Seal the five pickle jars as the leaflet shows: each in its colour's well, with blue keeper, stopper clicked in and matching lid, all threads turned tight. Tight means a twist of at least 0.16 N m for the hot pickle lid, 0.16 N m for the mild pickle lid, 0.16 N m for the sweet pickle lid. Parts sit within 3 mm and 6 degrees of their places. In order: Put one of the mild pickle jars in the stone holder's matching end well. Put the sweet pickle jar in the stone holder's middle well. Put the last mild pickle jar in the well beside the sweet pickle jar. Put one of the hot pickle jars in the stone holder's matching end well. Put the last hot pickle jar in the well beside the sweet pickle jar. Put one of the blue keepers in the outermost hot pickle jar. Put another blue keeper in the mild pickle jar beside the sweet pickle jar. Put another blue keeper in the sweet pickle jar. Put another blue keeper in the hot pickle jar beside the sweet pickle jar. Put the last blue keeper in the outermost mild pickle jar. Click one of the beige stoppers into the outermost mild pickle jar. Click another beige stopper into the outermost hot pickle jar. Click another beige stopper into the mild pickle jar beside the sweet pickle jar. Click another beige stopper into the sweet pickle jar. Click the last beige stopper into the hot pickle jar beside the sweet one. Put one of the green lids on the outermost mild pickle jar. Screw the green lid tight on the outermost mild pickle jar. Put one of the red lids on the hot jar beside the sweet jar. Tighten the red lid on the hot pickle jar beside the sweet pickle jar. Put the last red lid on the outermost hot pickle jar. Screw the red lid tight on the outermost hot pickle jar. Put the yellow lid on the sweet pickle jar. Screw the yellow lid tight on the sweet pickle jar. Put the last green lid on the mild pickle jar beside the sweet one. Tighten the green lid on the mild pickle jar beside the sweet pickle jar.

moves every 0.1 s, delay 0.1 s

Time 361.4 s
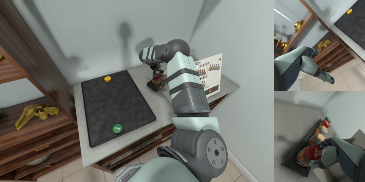C549 R541630406500600500584500555050t516507605i520571606m505568605r491536547e535547337 L405579259500600501563500422081t513510603i518411604m503411605r489410602e405527176 E461549

R500498499t501500500i500501500m500501500
R500496499t501498500i500503500m500503500
R500490499t500494500i500506500m500508500r500499502
R501483499t498490500i500509500m501511500r500499504
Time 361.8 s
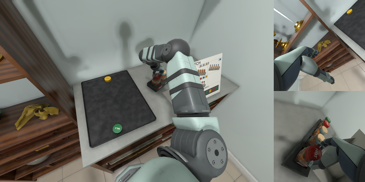C549 R541630406500600500584500555055t516505604i520574606m505571605r491536547e535547336 L405579259500600500563500422081t513510603i518411604m503411605r489410602e405527176 E461549

R501478499t497493500r500499504
R501477498t497498500i500503500m501504500r500499505
R500481499i500499500r501499504
R500486499m500499500r501500504
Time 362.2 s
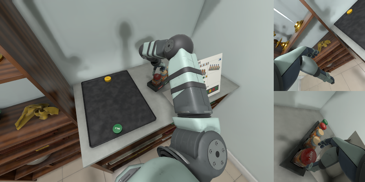C549 R541621406500600500584500555071t513498604i520581606m506581605r491534553e536543335 L405579259500600500563500422081t513510603i518411604m503411605r489410602e405527176 E461549

Rr500500502
R501497499r500500501
hold
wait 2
B499499506
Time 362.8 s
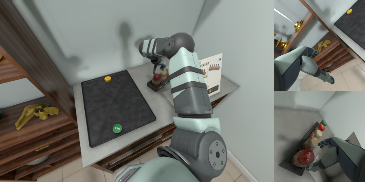C549 R541619406500600500584500555069t513498604i520580606m506580605r492534555e536541334 L405579259500600500563500422081t513510603i518411604m503411605r489410602e405527176 E461549

B498497516
B497495528
B496493539
B494491550
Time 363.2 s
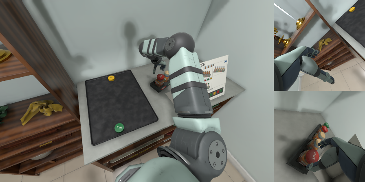C549 R541619406500600500584500555069t513498604i520580606m506580605r492534555e537541333 L405579259500600500563500422081t513510603i518411604m503411605r489410602e404527177 E461549

B493489558
B492487566
B492486573
B491485579
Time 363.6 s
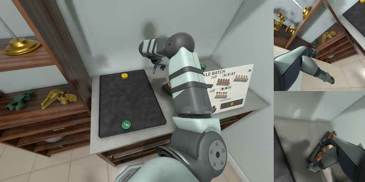C549 R541619406500600500584500555069t513498604i520580606m506580605r492534555e538541333 L405579259500600501563500422081t513510603i518411604m503411605r489410602e403527179 E461549

B491485581
B491485582
B492485581
B492485579
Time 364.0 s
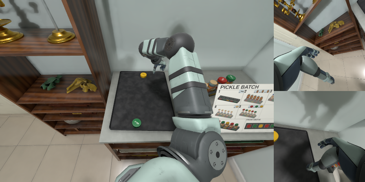C549 R541619406500600500584500555069t513498604i520580606m506580605r492534555e538541333 L405579259500600501563500422081t513510603i518411604m503411605r489410602e403527179 E461549

B492485576
B492487570
B493489562
B494490553
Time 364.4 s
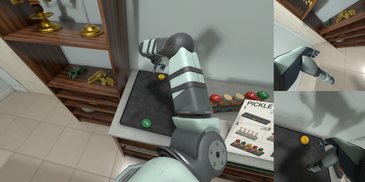C549 R541619406500600500584500555069t513498604i520580606m506580605r492534555e537541333 L405579259500600501563500422081t513510603i518411604m503411605r489410602e403527178 E461549

B495492544
B496494533
B497496521
B499498510
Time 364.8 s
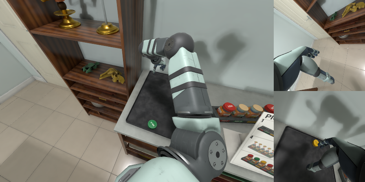C549 R541619406500600500584500555069t513498604i520580606m506580605r492534555e536541334 L405579259500600501563500422081t513510603i518411604m503411605r489410602e404527177 E461549

hold
hold
hold
hold
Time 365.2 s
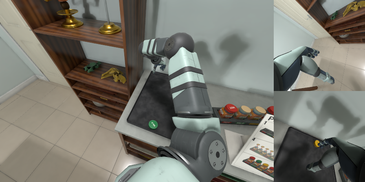C549 R541619406500600500584500555069t513498604i520580606m506580605r492534555e536541334 L405579259500600500563500422081t513510603i518411604m503411605r489410602e405527176 E461549

hold
R509503501500497500500
R519508505500493500500
R530513509500490500500
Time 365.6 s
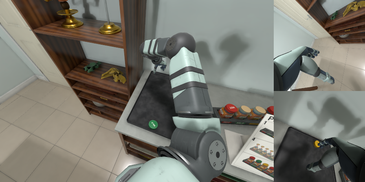C549 R543620406500600500582500557069t513498604i520580606m505580605r492534555e537541334 L405579259500600501563500422081t513510603i518411604m503411605r489410602e405527176 E461549

R538516511501488500500
R543520513501486500500
R545521514501484501500
R545520514500484501500
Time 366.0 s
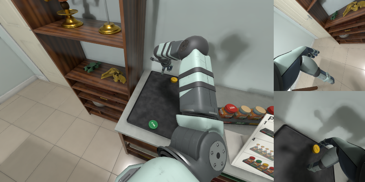C549 R558628411500600500570500571069t513498604i520580606m505580605r492534555e548544335 L405579259500600501563500422081t513510603i518411604m503411605r489410602e405527176 E461549

R544519513501485500500
R540517511501487500500
R534515510501489500500
R524510507501491500500
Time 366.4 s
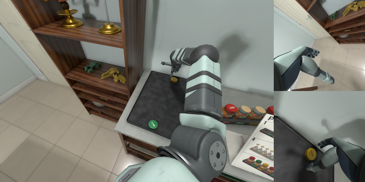C549 R576636417500600500554500584069t513498604i520580606m505580605r492534555e560551335 L405579259500600501563500422081t513510603i518411604m503411605r489410602e405527176 E461549

R516506504501494500500
R508502501
R503500499500499500500
hold
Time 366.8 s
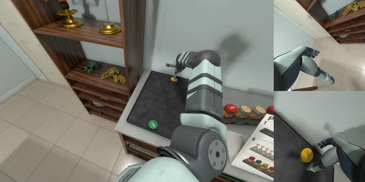C549 R582639419500600500548500588069t513498604i520580606m505580605r492534555e564556335 L405579259500600500563500422081t513510603i518411604m503411605r489410602e405527176 E461549

hold
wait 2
R499499498
R498499498
hold
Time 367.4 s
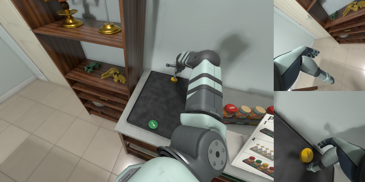C549 R582639419500600500547500588069t513498604i520580606m505580605r492534555e565556335 L405579259500600500563500422081t513510603i518411604m503411605r489410602e405527176 E461549

R499498499
hold
hold
R501509500
R503520502
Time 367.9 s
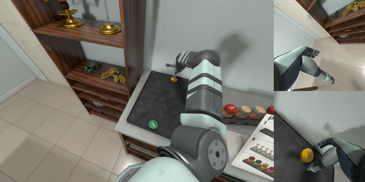C549 R581639419500600500547500588069t513498604i520580606m505580605r492534555e564556335 L405579259500600500563500422081t513510603i518411604m503411605r489410602e405527176 E461549

R505528503
R504530503
R502525501
R501516499
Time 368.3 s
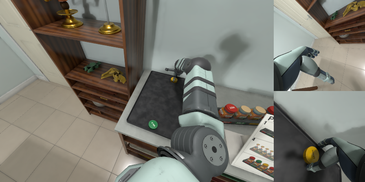C549 R583651421500600500547500588069t513498604i520580606m505580605r492534555e562565337 L405579259500600500563500422081t513510603i518411604m503411605r489410602e405527176 E461549

R500507498
R500502498
hold
R500499499
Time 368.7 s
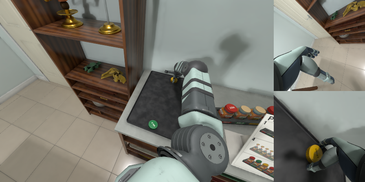C549 R583654421500600500547500588069t513498604i520580606m505580605r492534555e561569338 L405579259500600501563500422081t513510603i518411604m503411605r489410602e405527176 E461549

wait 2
Rt500502500m500498500
Rt500506500i500497500m500495500
Rm500495500
Rt500505500i500497500m500495500
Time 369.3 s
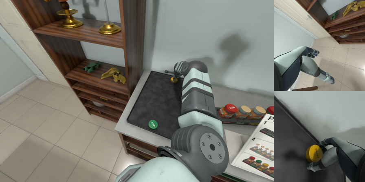C549 R583654421500600500547500588063t513502604i520578606m505577605r492534555e561569338 L405579259500600500563500422081t513510603i518411604m503411605r489410602e405527176 E461549

Rt500505500i500497500m500495500
Rt500505500i500497500m500495500
Rt500505500i500497500m500495500
Rt499500500i500497500m500499500
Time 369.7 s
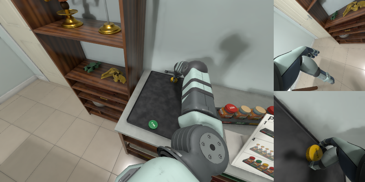C549 R583654421500600500547500588054t513507604i520575606m505571605r492534555e561569338 L405579259500600500563500422081t513510603i518411604m503411605r489410602e405527176 E461549

Ri500497500
Ri500496500
hold
Ri500500499
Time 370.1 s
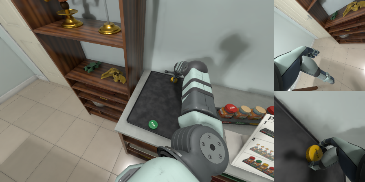C549 R583654421500600500547500588053t512506604i520571606m505571605r492534555e561569338 L405579259500600500563500422081t513510603i518411604m503411605r489410602e405527176 E461549

Rt501508500i500499500m500497500
Rt501515499i500496500m500494499r500500498
R499498498t501519498i499492500m500491498
R496493498500496500500i499491499r500500497
